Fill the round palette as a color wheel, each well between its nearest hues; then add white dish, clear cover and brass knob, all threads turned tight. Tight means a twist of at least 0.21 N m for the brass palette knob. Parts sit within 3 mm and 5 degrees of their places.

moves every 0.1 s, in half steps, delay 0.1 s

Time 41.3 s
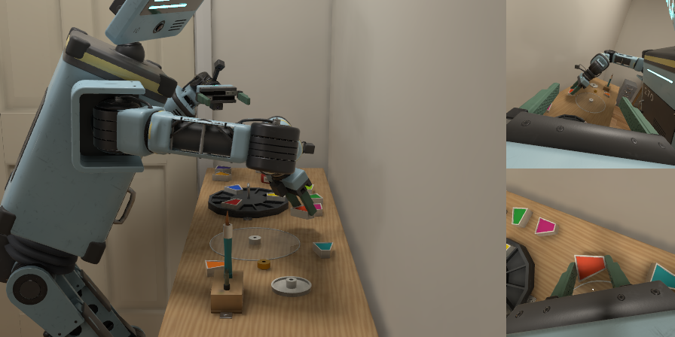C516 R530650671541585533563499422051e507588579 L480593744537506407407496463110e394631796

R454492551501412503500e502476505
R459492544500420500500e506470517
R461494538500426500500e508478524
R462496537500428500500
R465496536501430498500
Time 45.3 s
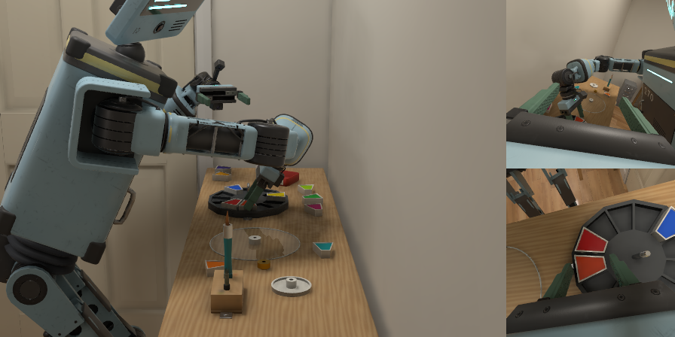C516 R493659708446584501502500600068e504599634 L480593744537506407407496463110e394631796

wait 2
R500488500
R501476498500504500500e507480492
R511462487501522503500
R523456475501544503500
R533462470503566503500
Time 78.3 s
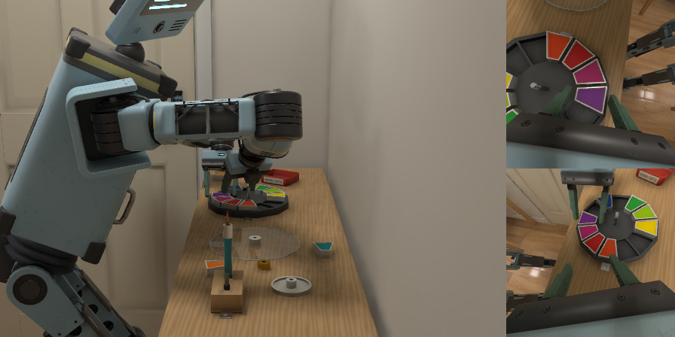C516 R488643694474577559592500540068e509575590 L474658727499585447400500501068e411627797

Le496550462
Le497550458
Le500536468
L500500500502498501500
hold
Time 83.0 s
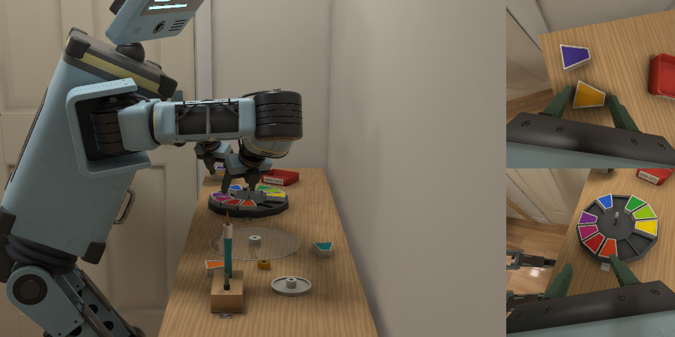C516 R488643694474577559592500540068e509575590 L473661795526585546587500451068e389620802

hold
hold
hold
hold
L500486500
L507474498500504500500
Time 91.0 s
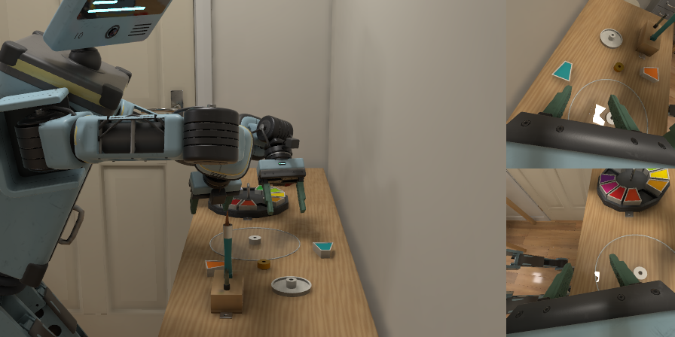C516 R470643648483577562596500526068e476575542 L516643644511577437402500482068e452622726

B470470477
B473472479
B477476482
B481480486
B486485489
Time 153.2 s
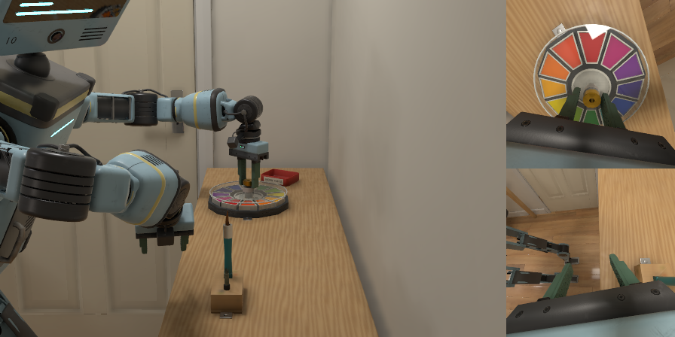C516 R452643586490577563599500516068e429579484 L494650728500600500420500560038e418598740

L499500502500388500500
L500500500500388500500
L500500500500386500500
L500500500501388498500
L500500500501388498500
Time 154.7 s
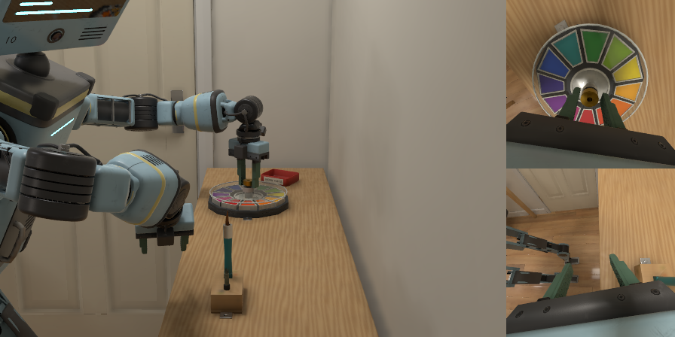C516 R452643586490577563599500516068e429579484 L494650728500600500585500447038e418601739

L500500500501388498500
L500500500500396500478
L500500500500436500500
L500500500500478500500
hold
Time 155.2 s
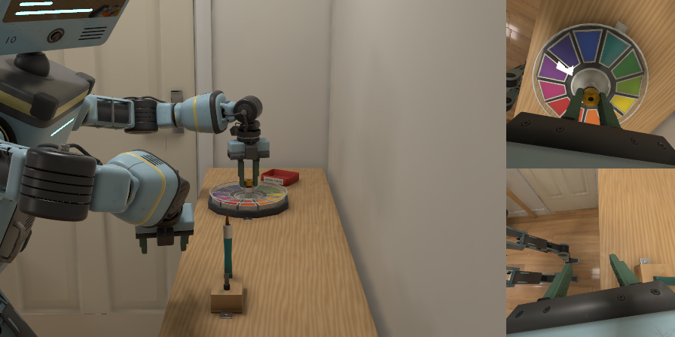C516 R452643586490577563599500516068e429579484 L494650728500600500597500525027e418603739

L502500501500508500500
L502500501500548500500
L502500501500590500500
L502500501500610500500
L502500501500614500500
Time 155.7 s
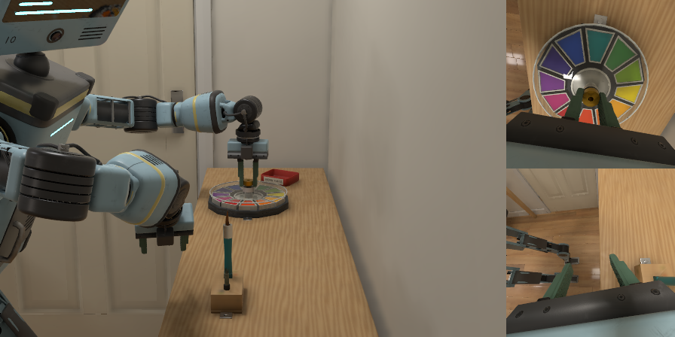C516 R452643586490577563599500516068e429579484 L494650728500600500598500481027e418603739

L502500501500614500500
L504500500500614500500
L504500500502614501500
L504500500502614501500
L504500500502614501500
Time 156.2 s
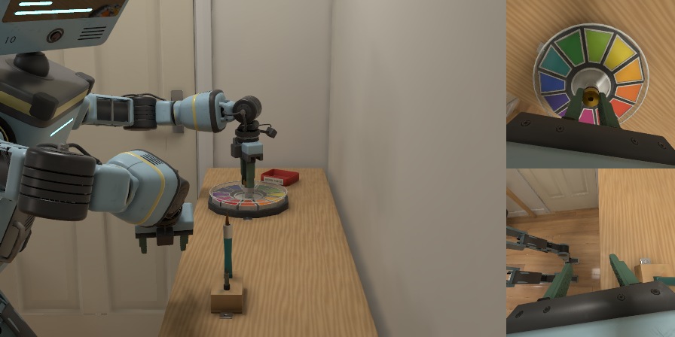C516 R452643587490577563599500516068e429579484 L493650728501600500530500405027e417601740

L505500498502614501500
L505500498502614501500
L506500496500616500500
L504500495500616500500e504488501
L504500495500614500500
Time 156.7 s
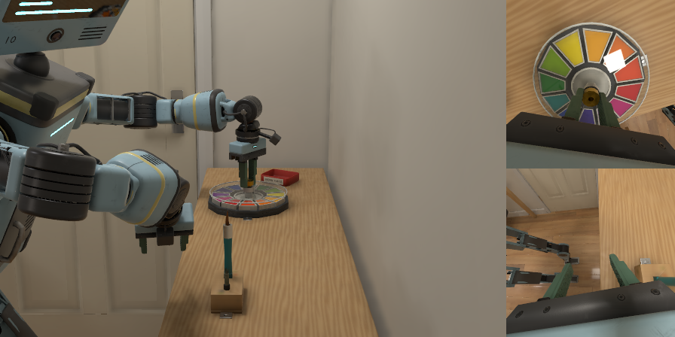C516 R452643587490577563599500516068e429579484 L493650728500600500431500428027e417600740

L504500495500614500500
L504500495500616500500
L503500493500614500500
L502500494500614500500
L502500494500616500500
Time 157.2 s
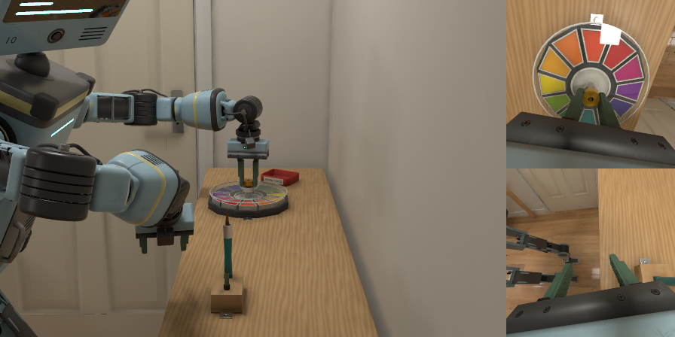C516 R452643587490577563599500516068e429579484 L494650728500600500403500526027e417598740

L500500494500616500500
L500500494502614501500
L500500494502606501500
L500500496500568500500
L500500496500526500500
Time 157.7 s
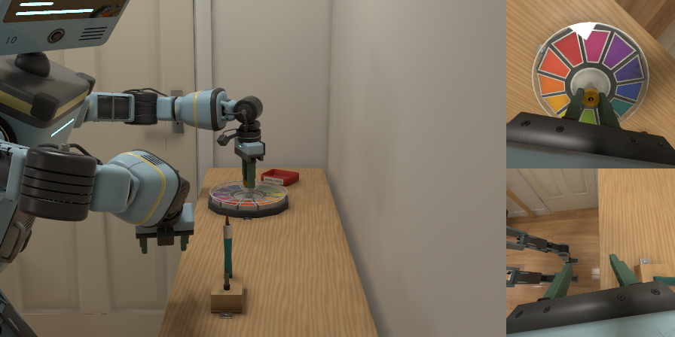C516 R452643586490577563599500516068e429579484 L494650728501600500470500595027e418597740

hold
hold
L500500496500500500511
hold
hold
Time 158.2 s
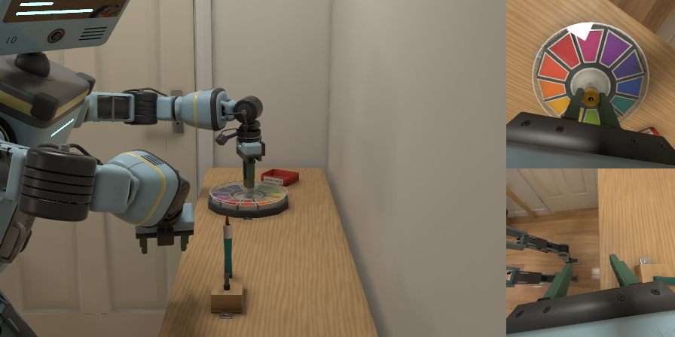C516 R452643586490577563599500516068e429579484 L494650728501600500474501597035e417597740

hold
L499500502500492500500
L499500502500454500500
L500500500500410500500
L501500498500392500500
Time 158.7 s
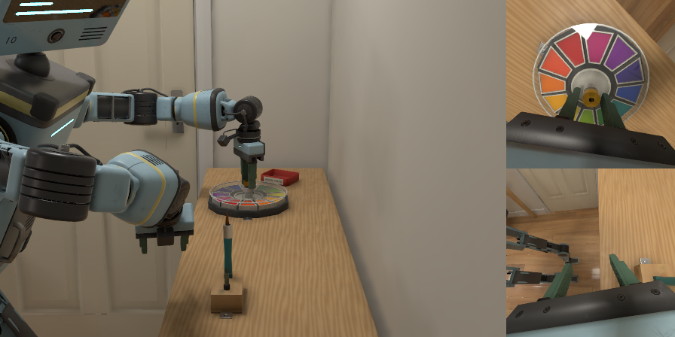C516 R452643586490577563599500516068e429579484 L494650728501600500451500587038e417598740

L500500500500388500500
L500500500500388500500e500498500
L500500500500388500500
L500500500500386500500
L500502500498388499500
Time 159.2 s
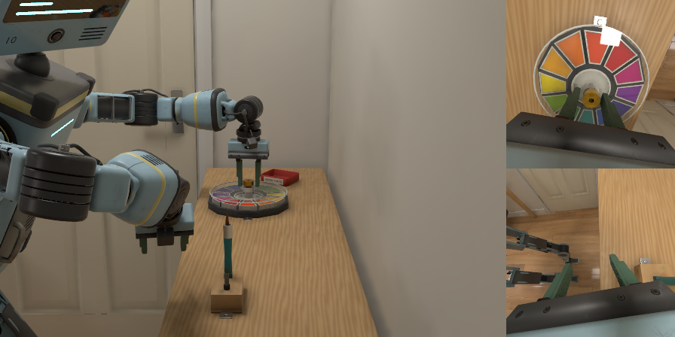C516 R452643586490577563599500516068e429579484 L494650728500600500400500500038e418598740

L500500500501388498500
L500500500500388500500
L500500500500388500500
L499500502500386500500
L500500500501386498500
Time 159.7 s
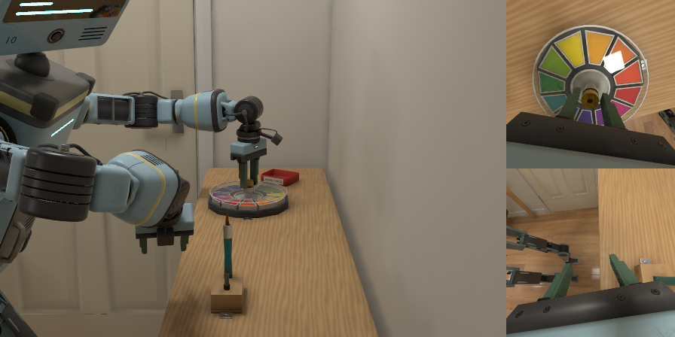C516 R452643586490577563599500516068e429579484 L494650728500600500452500412038e418600740

L501500498501388498500
L500500500500388500500e500498500
L500500500500388500500
L500500500500386500500
L500500500500386500500
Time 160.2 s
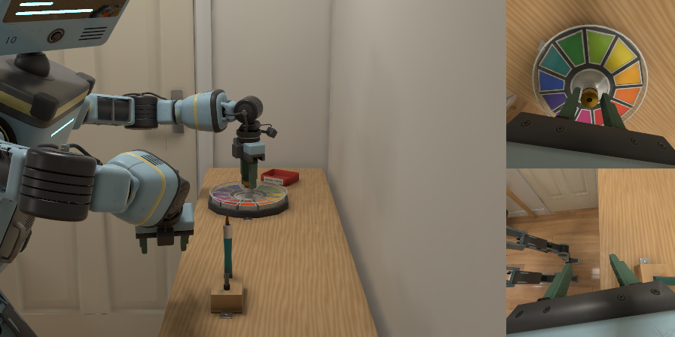C516 R452643586490577563599500516068e429579484 L494650728500600500554500416038e418600740

L500500500500388500500
L500500500500388500500
L500500500501388498500
L500500500501396498478
L500500500500436500500
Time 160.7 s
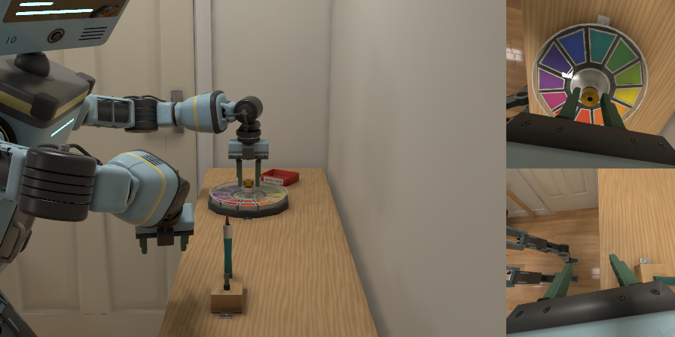C516 R452643586490577563599500516068e429579484 L494650728500600500600500507038e418602739

L500500500500478500500
L503500499500496500500
L501500498500508500500
L501500498500548500500
L501500498500590500500
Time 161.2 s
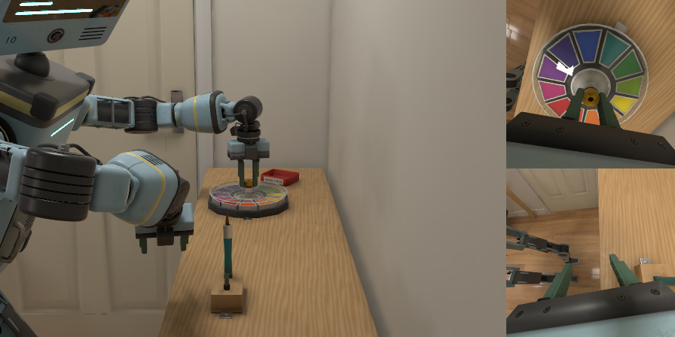C516 R452643586490577563599500516068e429579484 L494650728500600500598500519027e418603739

L503500499500610500500
L503500499500614500500
L503500499499614502500
L503500499499614502500
L503500499500614500500
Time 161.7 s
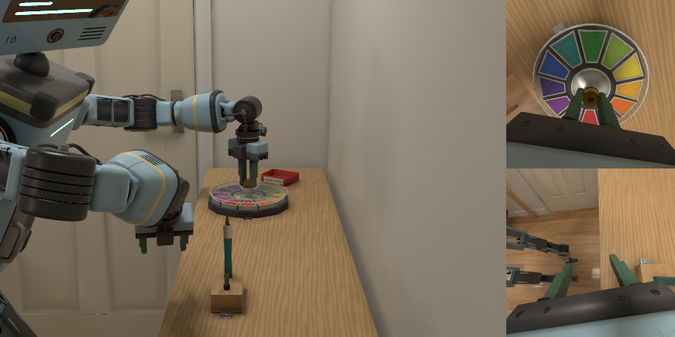C516 R452643586490577563599500516068e429579484 L494650728500600500567500426027e417602739

L503500499500614500500
L503500497500614500500
L503500497500614500500
L503502497502614501500
L503502497502616501500
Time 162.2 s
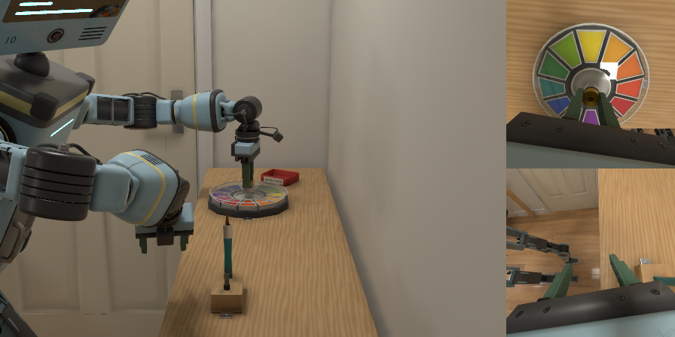C516 R452643587490577563599500516068e429579484 L494650728500600500467500406027e417600740

L504502495500614500500
L504502495500614500500e502490501
L504502495500614500500
L502502494500614500500
L502502494500614500500
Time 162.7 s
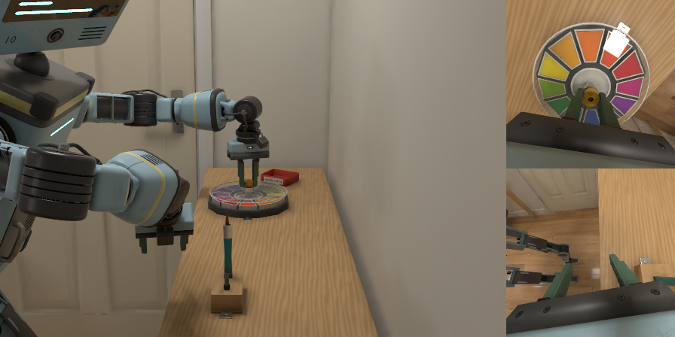C516 R452643586490577563599500516068e429579484 L494650728500600500401500484027e417598740

L502502494500614500500
L502502494500616500500
L502502494502614501500
L500502494502614501500
L500502496502606501500
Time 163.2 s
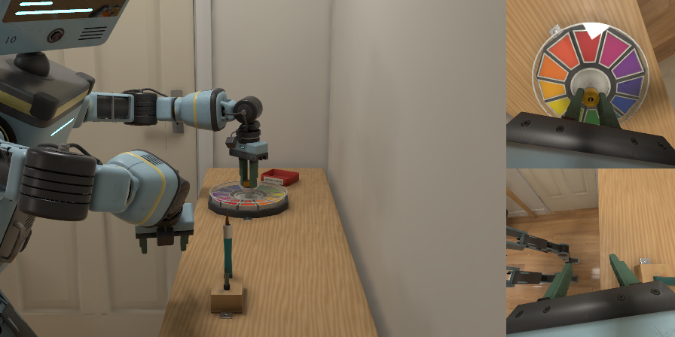C516 R452643586490577563599500516068e429579484 L494650728501600500438501579027e417598740

L500502496501566503500
L500502496502524501500
L500502496500506500500
hold
hold
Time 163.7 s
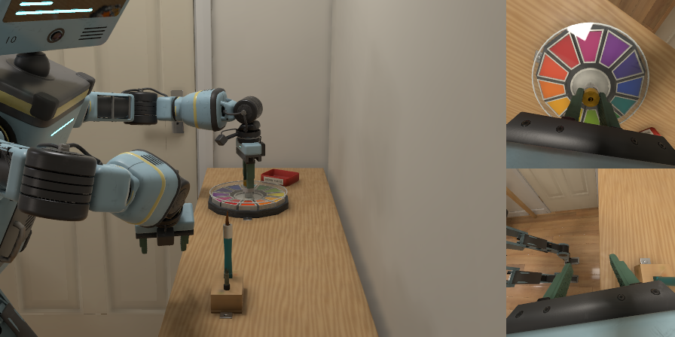C516 R452643586490577563599500516068e429579484 L494651728501600500474500597027e417597740

L500502496500500500511
hold
hold
hold
L499500502500492500500
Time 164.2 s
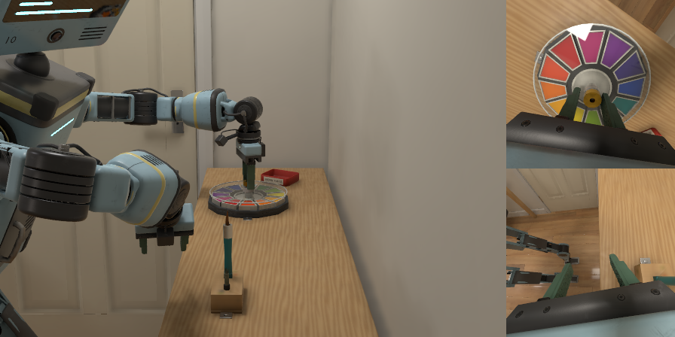C516 R452643586490577563599500516068e429579484 L494651727501600500474500597038e418597740

L499500502500452500500
L500498500500410500500
L500500500500392500500
L500502500500388500500
L500500500500386500500e502498501
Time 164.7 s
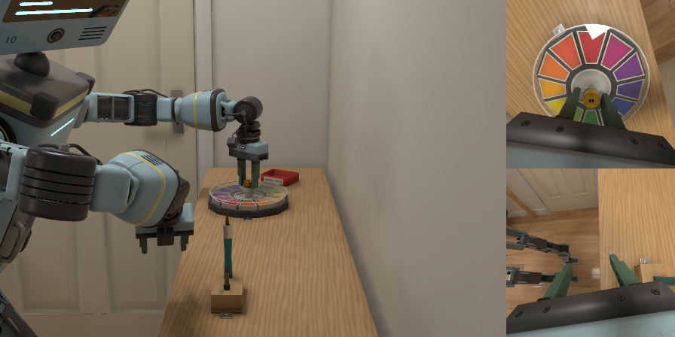C516 R452643586490577563599500516068e429579484 L494651728500600500420500560038e418598740

L500498500500388500500
L500500500500388500500
L500500500501388498500
L500500500501386498500
L500500500498388499500
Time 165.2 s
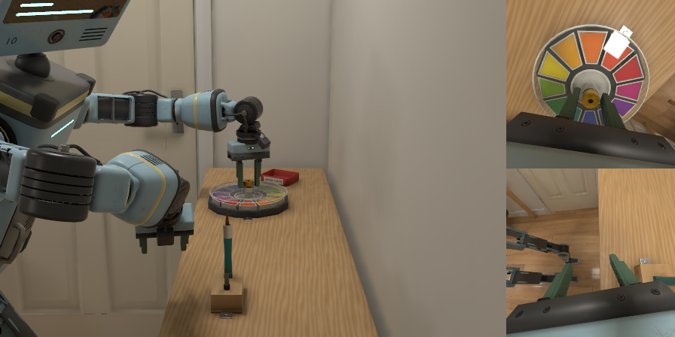C516 R452643586490577563599500516068e429579484 L494651728500600500409501458038e418599740

L500500500498388499500
L500500500500386500500
L500502500500388500500
L500500500500388500500
L500500500500388500500
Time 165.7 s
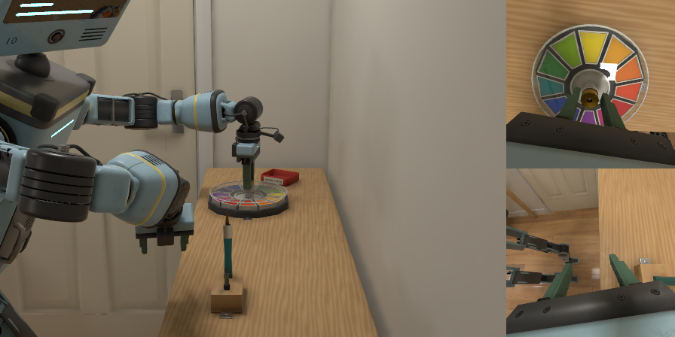C516 R452643586490577563599500516068e429579484 L494651728500600500493500400038e418600740

L500500500500388500500e500498500
L500500500500388500500
L500500500501388498500
L500502500500388500500
L500500500500386500500
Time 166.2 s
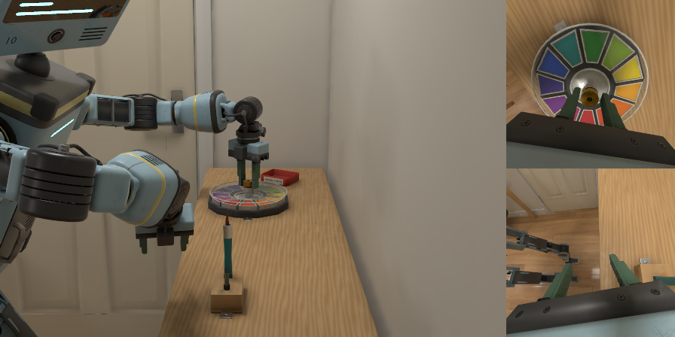C516 R452643586490577563599500516068e429579484 L494651728501600500584499446038e417601740

L500498500500386500500
L500500500500396500478
L500500500500436500500
L500500500500476500500
hold
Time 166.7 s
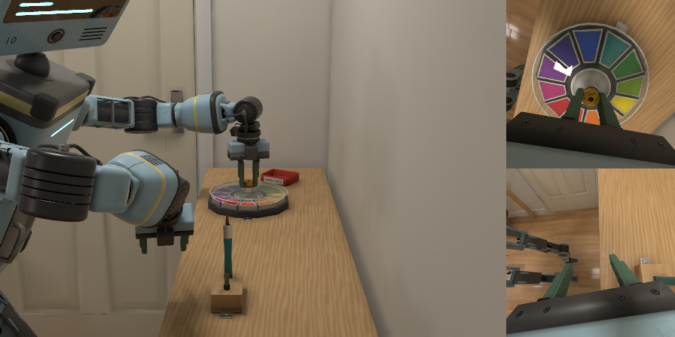C516 R452643586490577563599500516068e429579484 L494651728500600500597500525027e418603739

L502500501500508500500
L502500501500550500500
L502500501500592500500
L502500501500610500500
L502500501500616500500
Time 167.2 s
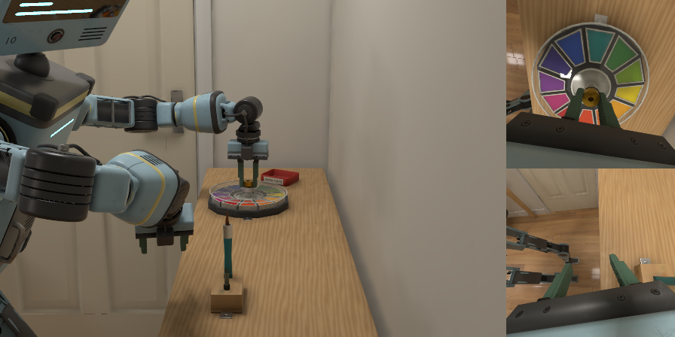C516 R452643586490577563599500516068e429579484 L494651728500600500598500481027e418602739

L503500499500616500500
L503500499500616500500
L504500500500616500500
L504500500500618500500
L504500500500616500500
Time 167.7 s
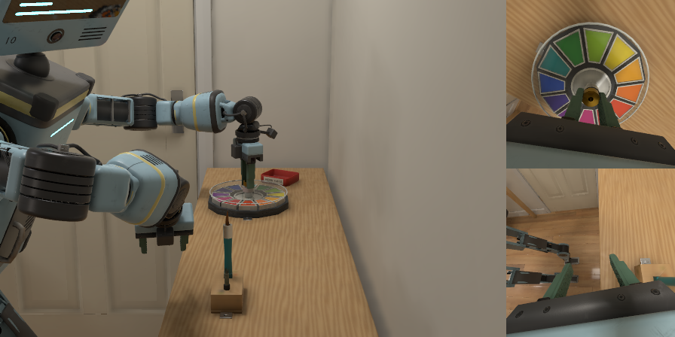C516 R452643586490577563599500516068e429579484 L493651728500600500529500404027e417601740

L505502498502616501500
L505502498502616501500
L503502497500616500500
L504502495500618500500
L504502495501618498500e504490501
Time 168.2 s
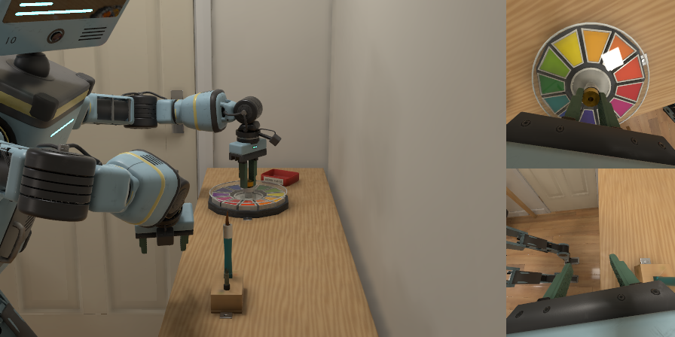C516 R452643586490577563599500516068e429579484 L494651728500600500430499429027e418600740

L504502495501618498500
L504502495501616498500
L502502494500616500500
L502502494500618500500
L502502494500618500500
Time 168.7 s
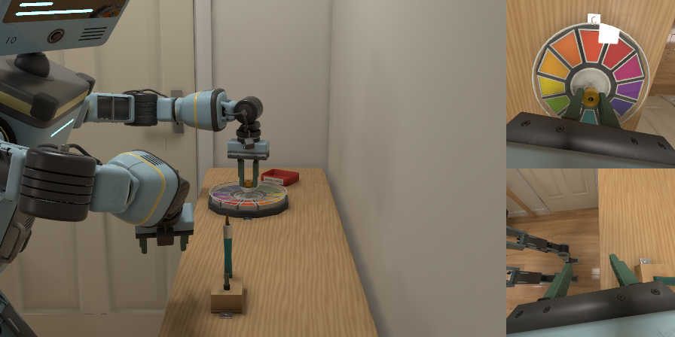C516 R452643586490577563599500516068e429579484 L494651728500600500404500529027e418598740

L502502494500608500500
L500502496500570500500
L500502496500530500500
hold
L501502496
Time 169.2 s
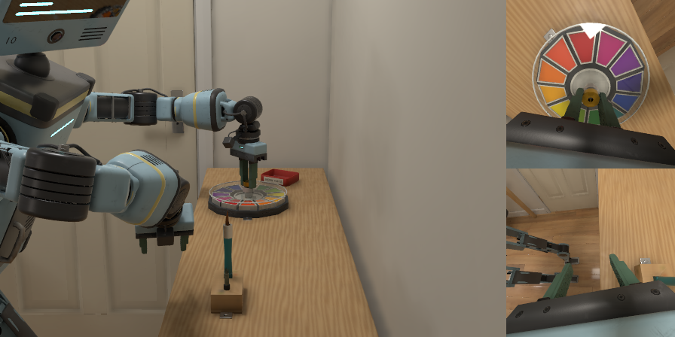C516 R452643586490577563599500516068e429579484 L494651728501600500438500578027e417598741

L501502496499506502510
hold
L501502498500504500500
L500500500
hold
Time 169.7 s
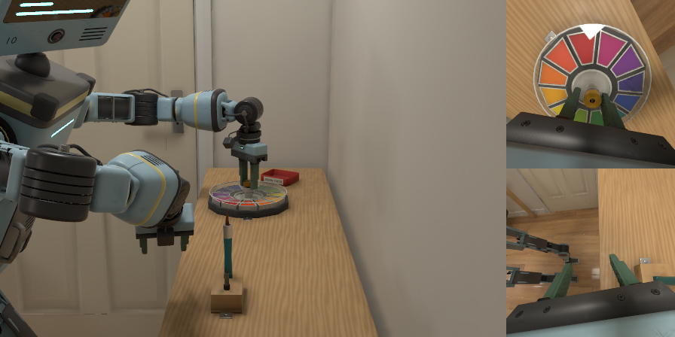C516 R452643586490577563599500516068e429579484 L494651727500600500440500580037e418598740

hold
hold
L500488500
L500474496499498502500
L498462471496484505500
L496456445489468511540
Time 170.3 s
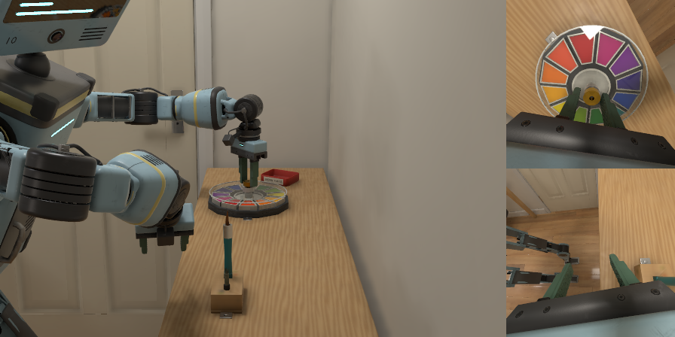C516 R452643586490577563599500516068e429579484 L494648727500600500439500580037e418597740

L498456422482448514540
L496468417476432518534
L496476417469426518500
L499478420467424513500e495504502
L501478421465424508500
